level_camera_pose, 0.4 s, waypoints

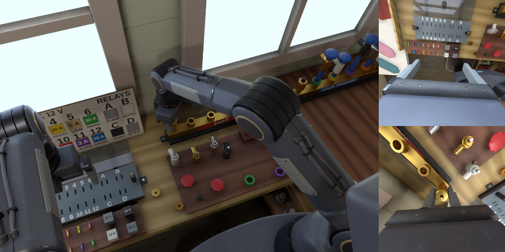R -48 806 513, 0 100 0, -30 0 -95, 31. L -252 607 225, 0 100 0, 94 0 35, 110. Base. Camera 884, 1 85 53, 100 -1 0
R488701378500600500470500405031 L437652306500600500594500535110 B500500500

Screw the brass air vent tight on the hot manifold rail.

R488701378500600500471500404043
